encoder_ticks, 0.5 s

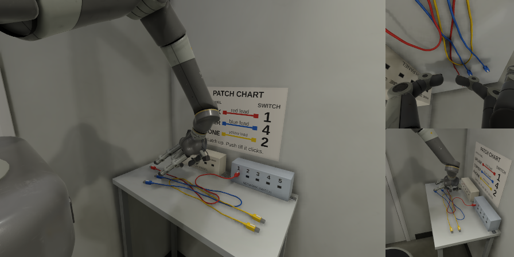R joints -23 57 -15 90 -103 -47 -5, 664 248 80, 8 44 -89, -94 33 8, 24, tips 0 -25 158, 30 125 157, 0 22 160, -30 124 157. Torso joints 912. Camera 126 -241 421, 75 62 -23, 64 -77 1
1785,2699,1876,3073,881,1508,1989,24,0,-25,158,30,125,157,0,22,160,-30,124,157,912

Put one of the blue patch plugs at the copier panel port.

1742,2729,1895,3011,815,1436,1924,25,0,-25,158,30,124,157,0,22,160,-30,124,157,912
